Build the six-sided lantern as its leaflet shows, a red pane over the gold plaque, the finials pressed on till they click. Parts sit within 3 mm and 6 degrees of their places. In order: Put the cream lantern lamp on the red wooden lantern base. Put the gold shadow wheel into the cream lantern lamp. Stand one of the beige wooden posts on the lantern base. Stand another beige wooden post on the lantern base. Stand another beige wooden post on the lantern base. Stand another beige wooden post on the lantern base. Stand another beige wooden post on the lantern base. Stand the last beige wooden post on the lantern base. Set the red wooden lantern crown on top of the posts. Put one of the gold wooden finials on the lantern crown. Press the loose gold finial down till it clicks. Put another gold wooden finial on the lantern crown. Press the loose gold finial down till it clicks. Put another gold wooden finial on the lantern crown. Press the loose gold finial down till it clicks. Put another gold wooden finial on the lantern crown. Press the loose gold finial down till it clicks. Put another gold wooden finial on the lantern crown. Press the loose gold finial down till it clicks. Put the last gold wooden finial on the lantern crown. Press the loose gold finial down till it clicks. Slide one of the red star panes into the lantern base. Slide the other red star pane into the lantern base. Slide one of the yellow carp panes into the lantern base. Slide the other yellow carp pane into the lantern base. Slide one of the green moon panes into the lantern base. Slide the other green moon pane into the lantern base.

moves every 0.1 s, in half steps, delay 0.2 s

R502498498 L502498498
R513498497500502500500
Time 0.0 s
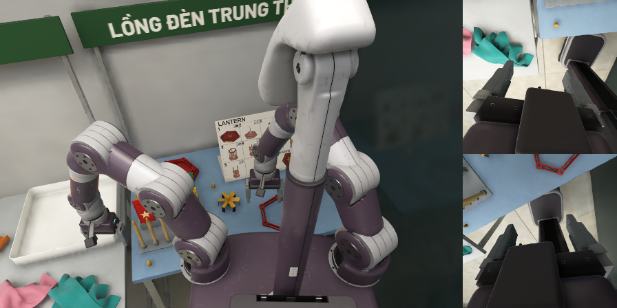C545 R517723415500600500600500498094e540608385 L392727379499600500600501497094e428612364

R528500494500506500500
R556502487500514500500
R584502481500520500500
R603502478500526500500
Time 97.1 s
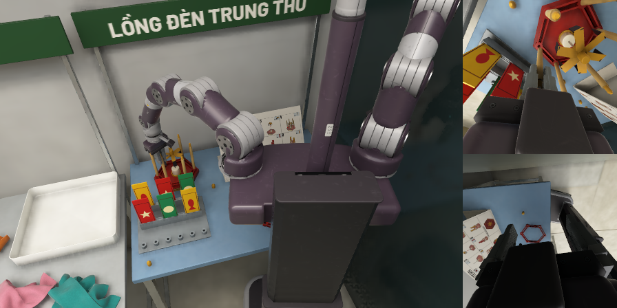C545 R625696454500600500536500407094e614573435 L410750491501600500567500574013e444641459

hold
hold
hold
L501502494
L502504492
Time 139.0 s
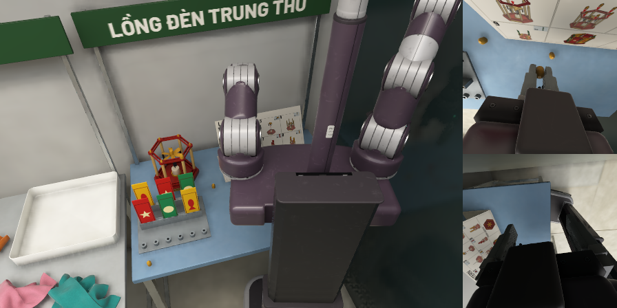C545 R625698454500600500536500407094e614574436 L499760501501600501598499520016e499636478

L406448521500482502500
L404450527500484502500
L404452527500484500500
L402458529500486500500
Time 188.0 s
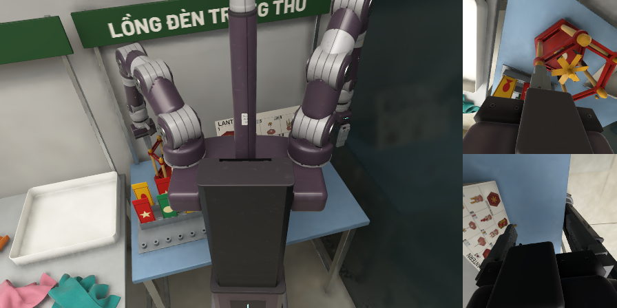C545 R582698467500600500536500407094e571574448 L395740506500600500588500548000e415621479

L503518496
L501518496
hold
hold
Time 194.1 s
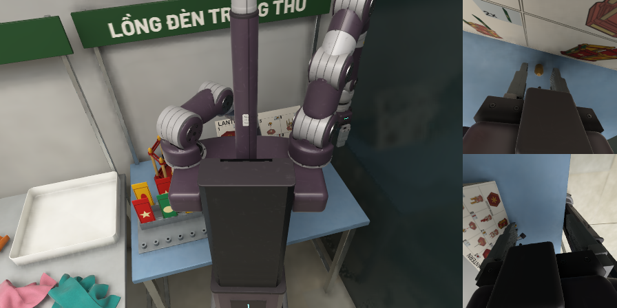C545 R582698467500600500536500407094e571574448 L515791500500600500595500531044e498670476

L498506498
hold
hold
L498500500500500500460
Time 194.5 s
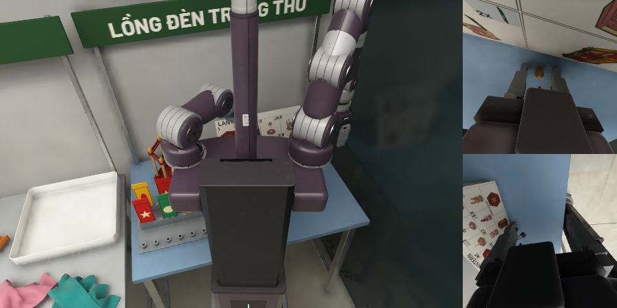C545 R582698467500600500536500407094e571574448 L515794499500600500595500531044e497673475

L498500500500500500460
L498498498500500498471
hold
hold
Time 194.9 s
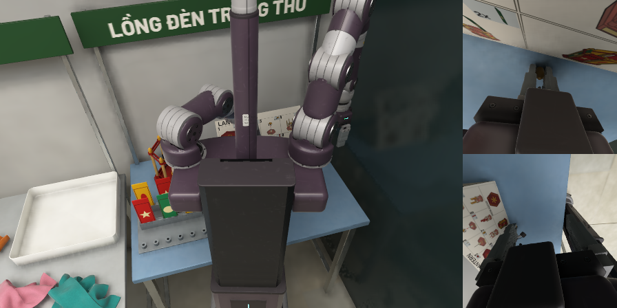C545 R582698467500600500536500407094e571574448 L515794500500600500595501531016e497673475

L498498500
hold
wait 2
L498486498
L495472497500498500500
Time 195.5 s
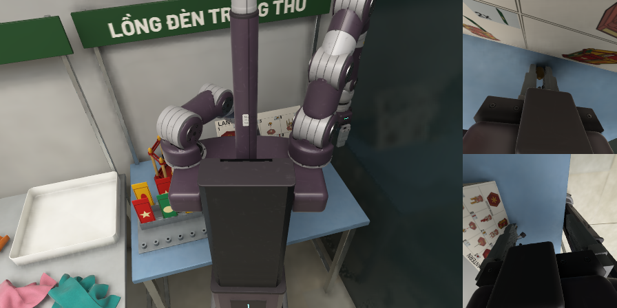C545 R582698467500600500536500407094e571574448 L515794500500600500595500531016e497673475

L476456489500492502500
L455442482500484502500
L437432477500476500500
L428430473500470500500
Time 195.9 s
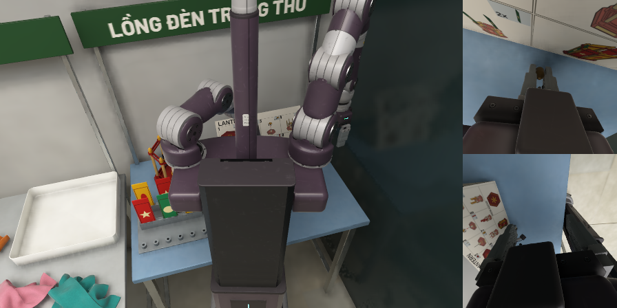C545 R582698467500600500536500407094e571574448 L512786498500600500593500535016e496661477

L421428475500466502500
L420428483498462502500
L418430493498458502500
L416430501498456502500
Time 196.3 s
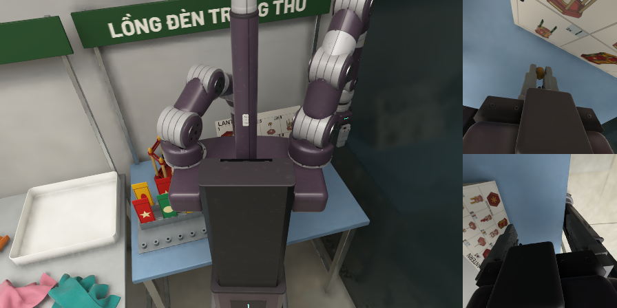C545 R582698467500600500536500407094e571574448 L496771494501600501583499556016e488643481

L416432509498456502500
L417434515498454502500
L416436521500452502500
L417436526500452502500
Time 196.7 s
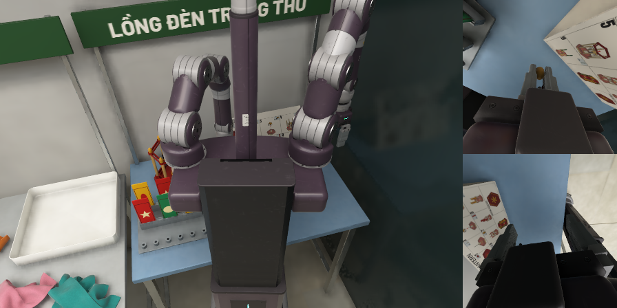C545 R582698467500600500536500407094e571574448 L478756495500600500560500580016e473628483

L418440532500452502500
L416446540500452500500
L413454545498454500500
L413462553500456502500
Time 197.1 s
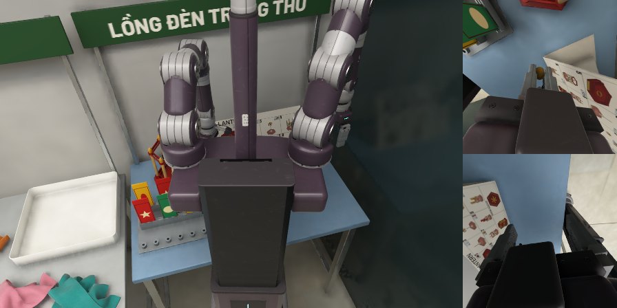C545 R582698467500600500536500407094e571574448 L463744501500600501533499594016e462619482

L414472560500458502500
L417482564500460502500
L420496571500464502500
L425506574502468502500
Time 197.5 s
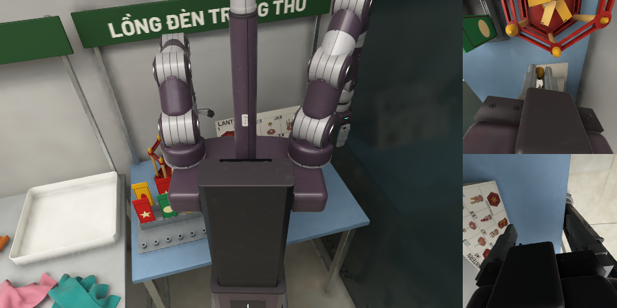C545 R582698467500600500536500407094e571574448 L442735514501600500496500600016e445616484

L437512569502472502500
L449512557502478502500
L466512538502486502500
L481510523502492500500
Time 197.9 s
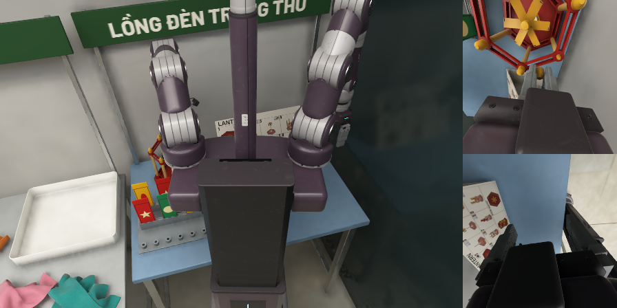C545 R582698467500600500536500407094e571574448 L429737527500600499476501597016e439623487

L492506511502496500500
hold
L498498498
hold
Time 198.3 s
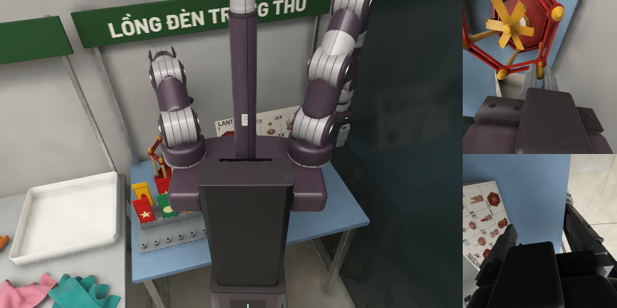C545 R582698467500600500536500407094e571574448 L423739533500600500469500595016e437628490

hold
L500502498
L500506500
L500510500
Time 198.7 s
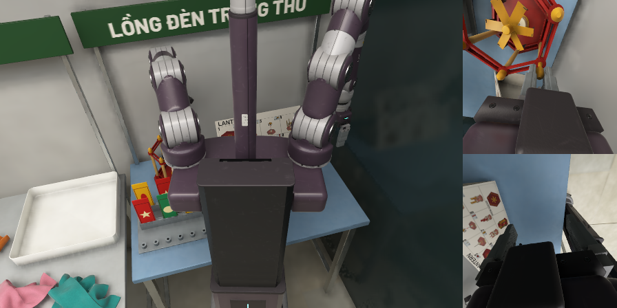C545 R582698467500600500536500407094e571574448 L423739533500600500469500595016e436629490

L500510498
L500508498
L500508500
L500508500
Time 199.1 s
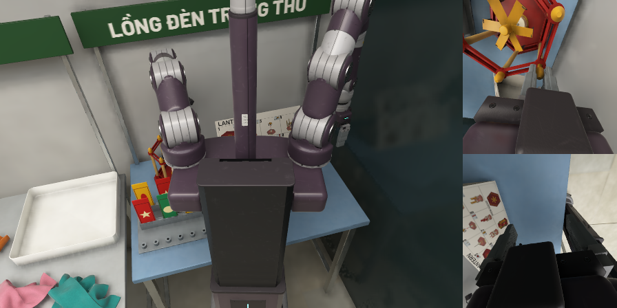C545 R582698467500600500536500407094e571574448 L423742533500600500469500595016e436631490

L500508498
L500508498
L500510498
L500510498
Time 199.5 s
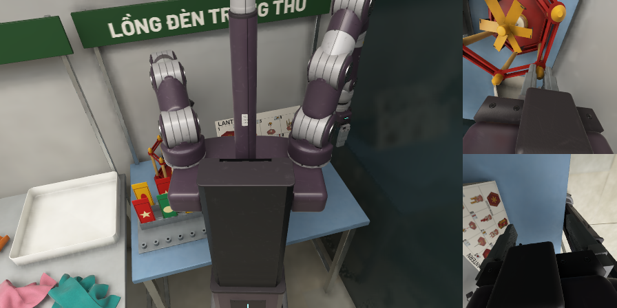C545 R582698467500600500536500407094e571574448 L423744533500600500469500595016e436633491

L500508498
L500508498
L501498496
hold
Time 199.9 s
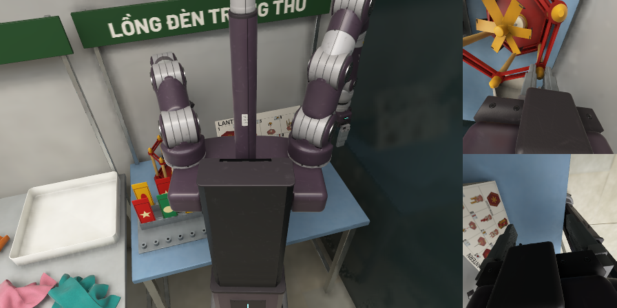C545 R582698467500600500536500407094e571574448 L423746534500600500469500595016e436635491

hold
hold
hold
hold
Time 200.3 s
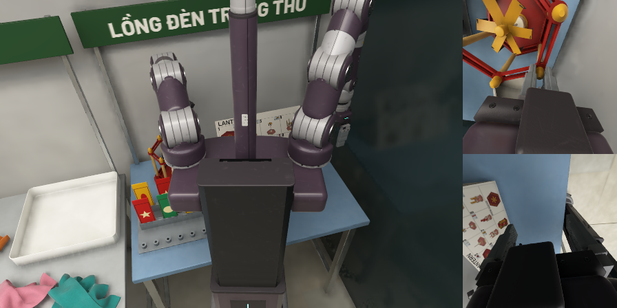C545 R582698467500600500536500407094e571574448 L423746533500600500469500595016e436634491

L500498498500500500511
hold
hold
hold
L500496498
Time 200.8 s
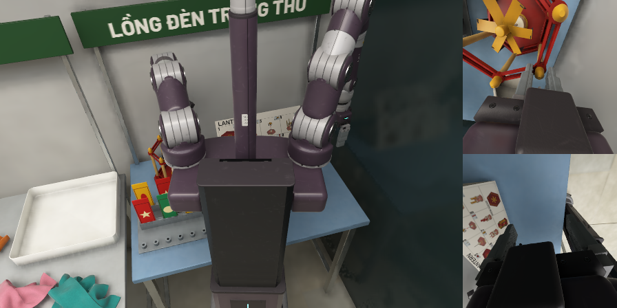C545 R582698467500600500536500407094e571574448 L423746533500600500469500595027e436634491

L500484498
L500472498
L500470498
L502476498
hold
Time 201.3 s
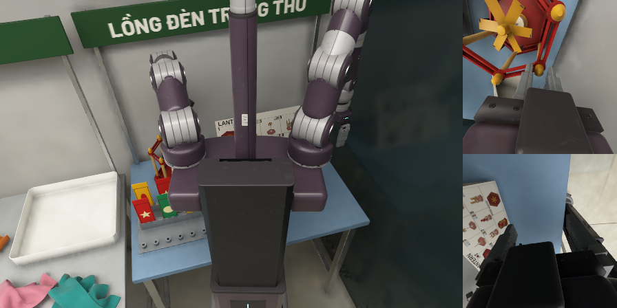C545 R582698467500600500536500407094e571574448 L423742533500600500469500595027e437630490

L500496498
hold
L498498498500500500473
hold
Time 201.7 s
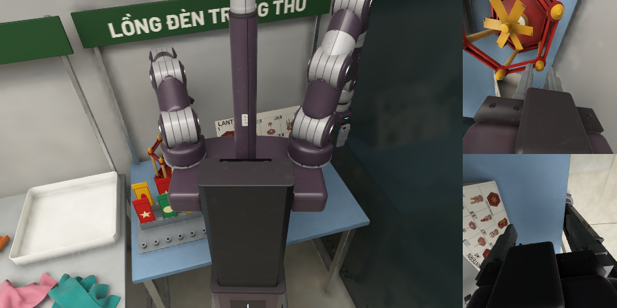C545 R582698467500600500536500407094e571574448 L424740534500600500469500595027e437629490

hold
hold
L500500498
L500506498
L500512498
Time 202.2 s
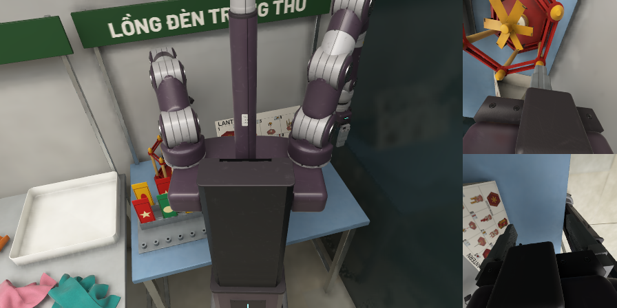C545 R582698467500600500536500407094e571574448 L423740533500600500469500595000e437629490

L500514498
L501520496
L501520496
hold
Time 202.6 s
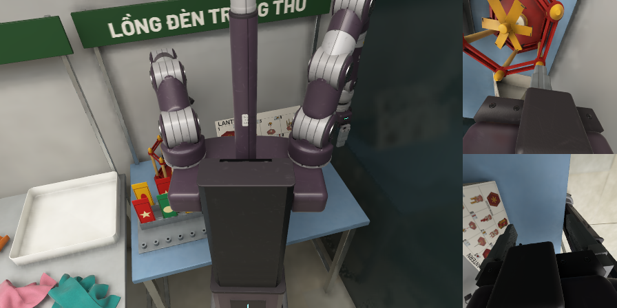C545 R582698466500600500536500407094e571574449 L424741534500600500469500595000e437631490

hold
L499504494
L500490492
L497478487
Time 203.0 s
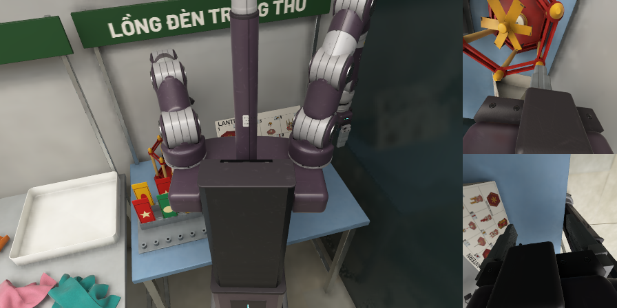C545 R582698466500600500536500407094e571574449 L424741534499600501469499595000e437631490

L498472471500504500530
L497476438500508500500
L494482411500510500500
L491488396500510500500
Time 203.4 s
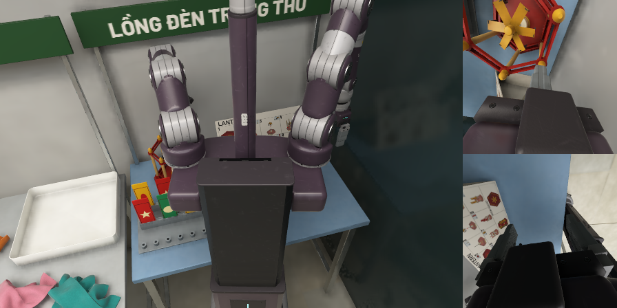C545 R582698467500600500536500407094e571574448 L423737530500600500471500596016e436623487

L490492390498510500500
L490494390498510500500
L490498390498508500500
L490504390498506500500
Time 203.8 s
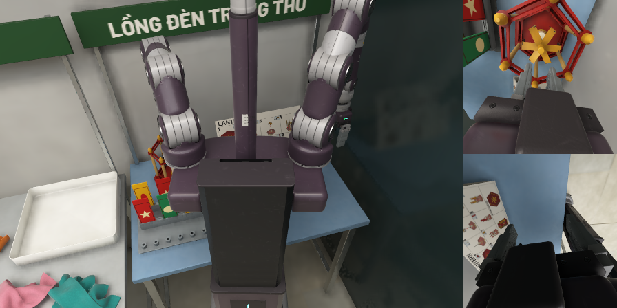C545 R582698466500600500536500407094e571574448 L421735507500600501478499598030e432614478

L488510389
L486516391498498500500
Re500498500 L485522397500496500500e465512454
Re502500500 L486522409500494500500e472518447
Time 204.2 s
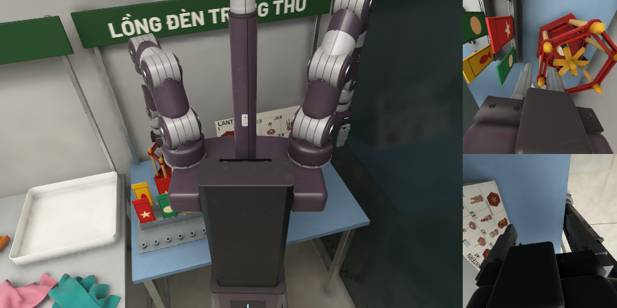C545 R582698467500600500536500407094e571574448 L419736484500600500482500598030e426611469

Re500500502 L487518426498492500500e488518440
L490512449498492500500e498516449
Re496502497 L494506470e505510464
L497502487
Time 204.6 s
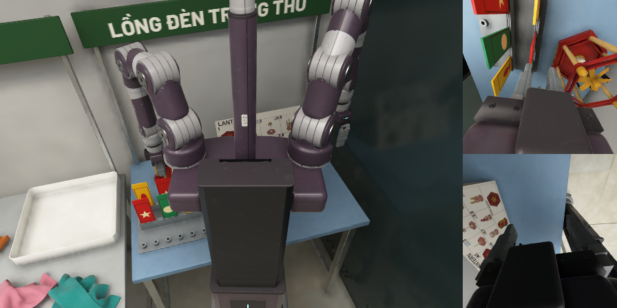C545 R582698466500600500536500407094e571574448 L416741465500600500477500597030e421615459

hold
hold
hold
L500506502
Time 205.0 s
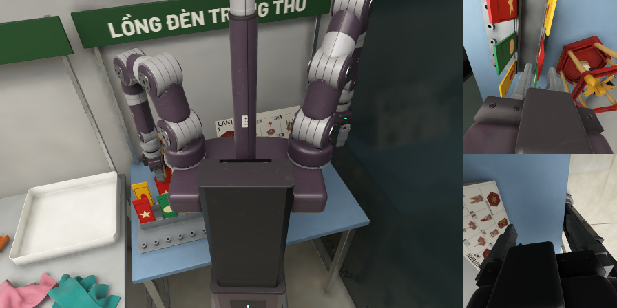C545 R582698466500600500536500407094e571574448 L415742463500600500476500597030e422615456

L501516504
L504526503
L504532501
L502526500
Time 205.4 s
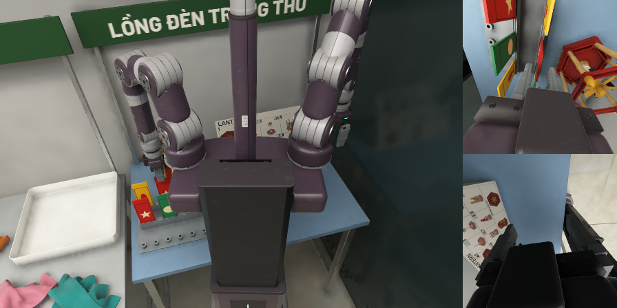C545 R582698467500600500536500407094e571574448 L415744464500600500476500597030e422617456

L500516498
L498506500
L500502498
hold
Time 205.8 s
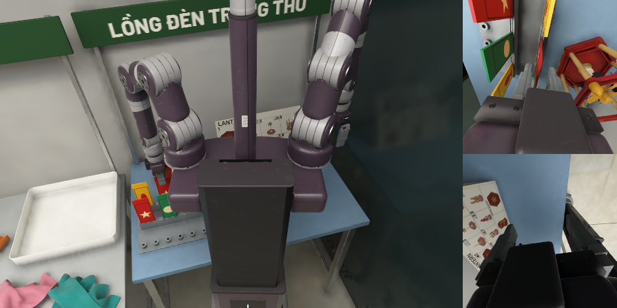C545 R582698467500600500536500407094e571574448 L415750464500600499476501597030e423623457

L500498498500498500470
hold
hold
hold
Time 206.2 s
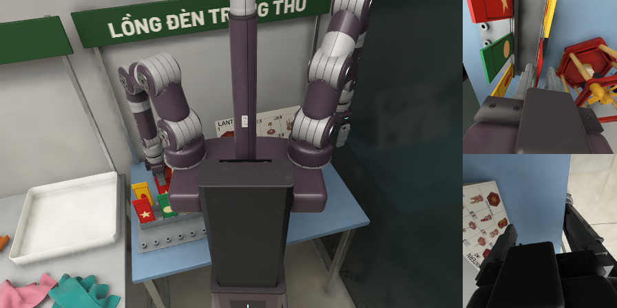C545 R582698467500600500536500407094e571574448 L415750464500600500475500597003e423623457

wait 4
L502500498
hold
hold
L502482498
